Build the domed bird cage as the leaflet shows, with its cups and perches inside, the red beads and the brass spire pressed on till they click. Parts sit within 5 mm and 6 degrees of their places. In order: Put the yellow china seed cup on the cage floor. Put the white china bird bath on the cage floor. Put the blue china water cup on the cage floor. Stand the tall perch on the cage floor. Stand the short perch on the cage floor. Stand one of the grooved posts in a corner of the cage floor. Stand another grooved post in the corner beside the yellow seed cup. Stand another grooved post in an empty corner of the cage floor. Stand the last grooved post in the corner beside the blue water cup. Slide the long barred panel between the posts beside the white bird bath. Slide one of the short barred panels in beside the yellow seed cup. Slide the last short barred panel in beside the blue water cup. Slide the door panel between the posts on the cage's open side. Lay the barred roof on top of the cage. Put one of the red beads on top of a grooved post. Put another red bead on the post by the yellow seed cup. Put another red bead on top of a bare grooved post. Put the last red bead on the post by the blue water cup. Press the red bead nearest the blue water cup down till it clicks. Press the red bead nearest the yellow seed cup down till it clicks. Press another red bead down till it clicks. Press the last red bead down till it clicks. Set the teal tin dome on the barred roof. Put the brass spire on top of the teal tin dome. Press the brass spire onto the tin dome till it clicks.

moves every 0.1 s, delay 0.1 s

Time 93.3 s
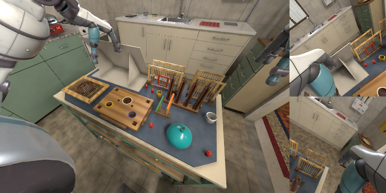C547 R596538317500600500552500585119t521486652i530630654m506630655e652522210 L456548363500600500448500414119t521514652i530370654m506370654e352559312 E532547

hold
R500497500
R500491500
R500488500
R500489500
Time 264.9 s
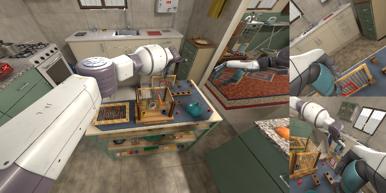C546 R608586365471595509434474571026t521535653i530581655m506582655e675534237 L542616426500600500512500401015t521459653i530422654m506424654e460549321 E486546

Lt500496500i500504500m500505500
Lt500495500i500504500m500505500
Lt500495500i500505500m500505500
Lt500500499i500505500m500501500
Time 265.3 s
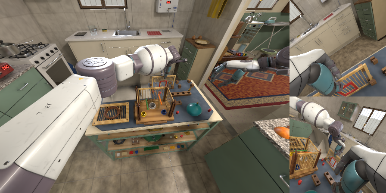C546 R608586365471595509434474571026t521535653i530581655m506582655e675534237 L542616426500600500512500401005t522454653i530427654m506430655e460549321 E486546

Lt500501499i500505500m500500499
hold
Lt500493499i500501499m500503499
Lt501489497i500503498m500504499
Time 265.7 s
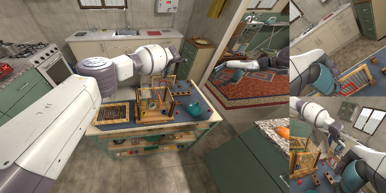C546 R608586365471595509434474571026t521535653i530581655m506582655e675534237 L542616426500600500512500401004t521455653i530432655m506431654e460549321 E486546

Lt501486497i500505498m500504499
L500494500t501489497i500506498
L500484500m500505498
L500476500
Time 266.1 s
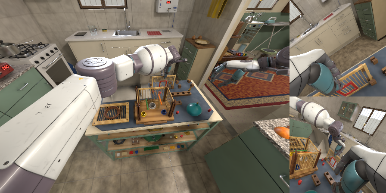C546 R608586365471595509434474571026t521535653i530581655m506582655e675534237 L542615426500600500512500401001t522452653i530431655m506431655e460549321 E486546

L500475499
L500482499
L500492500
hold
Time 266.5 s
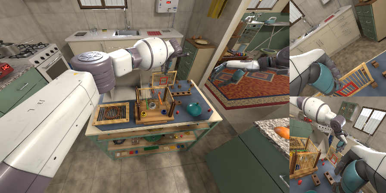C546 R608585365471595509434474571026t521535653i530581655m506582655e675534237 L542606426500600500512500401000t522452653i530431655m505432655e459544322 E486546

hold
hold
L500489500
L500476499e499485501
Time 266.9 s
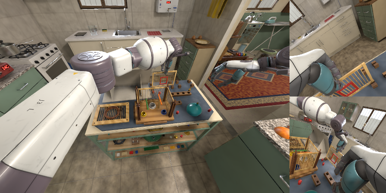C546 R608586365471595509434474571026t521535653i530581655m506582655e675534237 L542606426500600500512500401000t522452653i530431655m505432655e459544321 E486546

L500463498e497477500
L501455496e498474500
L502450492e497474500
L503450488500501501500e495473499
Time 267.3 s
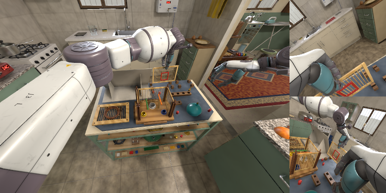C546 R608586365471595509434474571026t521535653i530581655m506582655e675534237 L542591426500600500513500401000t522452653i530431655m505432655e458536322 E486546

L503452482e493472499
L504454476500501501500e489472497
L506462467
L507470459500501501500
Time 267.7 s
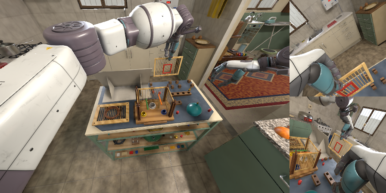C546 R608586365471595509434474571026t521535653i530581655m506582655e675534237 L543570418499600501511501401000t522452653i530431655m505432655e454524321 E486546

L503477455
L498480453499501501500e476484496
L490483452e472483495
L483484453499501501500e469484494
